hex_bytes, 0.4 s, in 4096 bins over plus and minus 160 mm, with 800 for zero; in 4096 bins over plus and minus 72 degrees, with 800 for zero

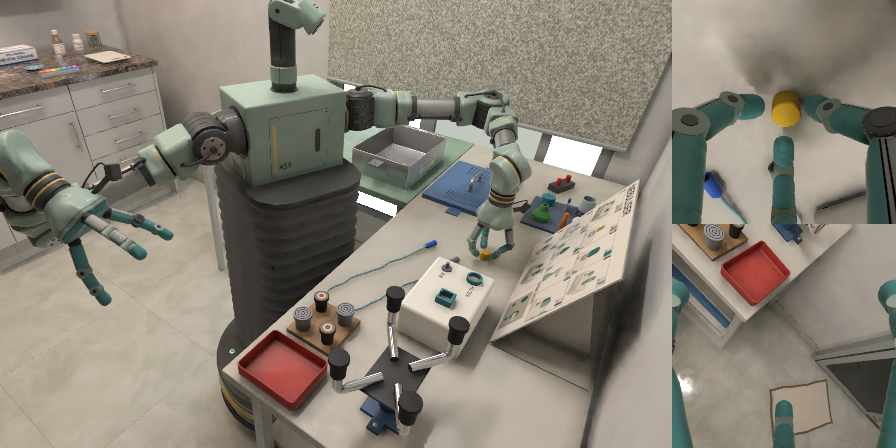R -305 450 529, 76 62 -22, -24 -5 -97, 142, tips 0 -82 147, 71 41 147, -71 41 147. L 420 676 881, 0 100 0, 77 0 -64, 35, tips 0 26 147, 22 -13 146, -22 -13 147. Base. Camera 705, 2 57 82, 100 -4 0

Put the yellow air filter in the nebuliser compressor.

8008008008008008000008008008008008008008008008007FE807810800800800C328007E27FA7E780F7F681B8157FF800800800
